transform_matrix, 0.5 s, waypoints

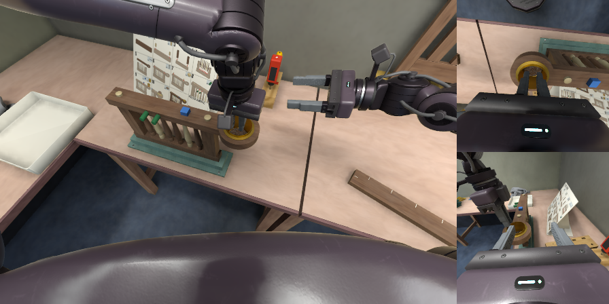R 483 -184 358, 35 90 -24, 93 -36 0, 76. L 435 -40 300, 13 -5 -99, 36 93 0, 15. Base. Camera 123 -5 684, 51 -2 -86, -4 -100 0
right matrix: 0.084 0.931 0.355 0.483 0.223 -0.364 0.904 -0.184 0.971 0.003 -0.238 0.358; gripper: 0.076
left matrix: -0.924 0.361 0.127 0.435 0.357 0.933 -0.052 -0.040 -0.138 -0.003 -0.990 0.300; gripper: 0.015
base: 0.000 0.000 0.000

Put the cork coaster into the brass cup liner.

right matrix: 0.090 0.931 0.352 0.482 0.223 -0.364 0.904 -0.184 0.971 -0.003 -0.241 0.359
left matrix: -0.924 0.361 0.127 0.414 0.357 0.933 -0.052 -0.069 -0.137 -0.003 -0.991 0.345; gripper: 0.055
